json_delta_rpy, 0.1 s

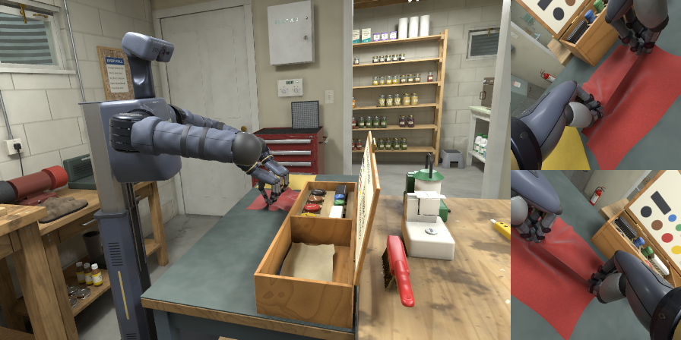R 463 30 16, 2 -1 -100, 99 -11 3, 0, tips 15 34 124, 21 47 124, 5 49 125, -13 47 122, -27 49 109. L 504 183 -3, 2 -2 -100, -80 60 -2, 0, tips 16 -43 124, 22 -53 127, 3 -48 126, -12 -47 122, -28 -49 110. Base. Camera 431 -1129 432, -2 97 -25, 100 0 -7

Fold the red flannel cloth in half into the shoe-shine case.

{"right": {"position": {"x": 0.1, "y": 0.0, "z": 0.6}}, "left": {"position": {"x": -0.1, "y": 0.0, "z": 2.6}}}
